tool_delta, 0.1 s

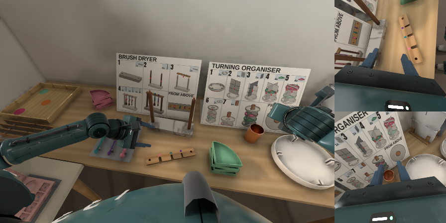R 405 364 342, 45 57 68, 83 2 -56, 37. L -72 483 333, 65 70 30, -18 53 -83, 64. Base. Head 10 46. Camera 576, 0 72 70, 100 0 0

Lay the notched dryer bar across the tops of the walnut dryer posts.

R500500500 L507513504498506482500 B500500500 E499499
